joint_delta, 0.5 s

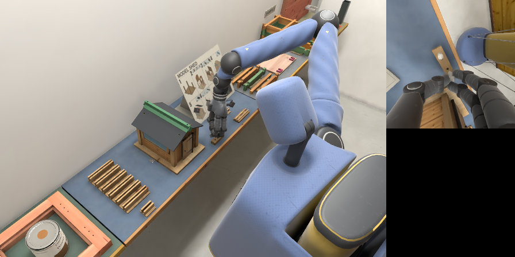R joints 126 52 -121 134 -62 26 11, 514 -197 65, -16 23 -96, -93 29 23, 0, tips 0 -12 176, 15 14 178, -15 3 175. Torso joints 507. Base. Camera -148 535 1066, 53 -47 -70, -65 -76 2

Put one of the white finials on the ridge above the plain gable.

R508501507499494513506500t500509496i500489496m500500500 B500500500
